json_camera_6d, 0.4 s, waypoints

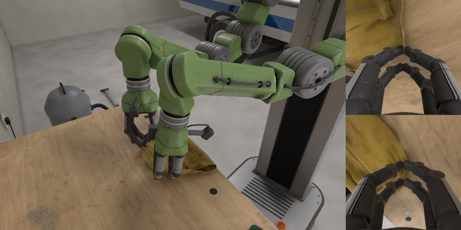R -82 65 685, 2 89 46, -100 1 3, 0, tips 18 -6 147, 18 7 148, -18 6 148, -18 -7 148. L -20 135 583, -14 82 56, 10 57 -81, 0, tips 18 7 148, 18 -6 147, -18 -5 148, -18 5 148. Camera 1364, -3 -82 -58
{"right": {"position": [-0.082, 0.065, 0.685], "rotation": [-0.021, 0.458, -0.889, -0.999, 0.013, 0.030], "gripper": 0.000, "thumb": [0.018, -0.006, 0.147], "index": [0.018, 0.007, 0.148], "middle": [-0.018, 0.006, 0.148], "ring": [-0.018, -0.007, 0.148]}, "left": {"position": [-0.020, 0.135, 0.583], "rotation": [0.984, 0.060, 0.166, 0.102, 0.572, -0.814], "gripper": 0.000, "thumb": [0.018, 0.007, 0.148], "index": [0.018, -0.006, 0.147], "middle": [-0.018, -0.005, 0.148], "ring": [-0.018, 0.005, 0.148]}}

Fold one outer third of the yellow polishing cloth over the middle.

{"right": {"position": [-0.081, 0.066, 0.686], "rotation": [-0.032, 0.456, -0.889, -0.999, 0.006, 0.039], "gripper": 0.001, "thumb": [0.018, -0.003, 0.145], "index": [0.018, 0.001, 0.145], "middle": [-0.018, 0.001, 0.144], "ring": [-0.018, -0.001, 0.144]}, "left": {"position": [-0.020, 0.134, 0.585], "rotation": [0.984, 0.074, 0.161, 0.090, 0.573, -0.815], "gripper": 0.000, "thumb": [0.018, -0.012, 0.138], "index": [0.018, 0.018, 0.135], "middle": [-0.018, 0.019, 0.134], "ring": [-0.018, -0.021, 0.134]}}
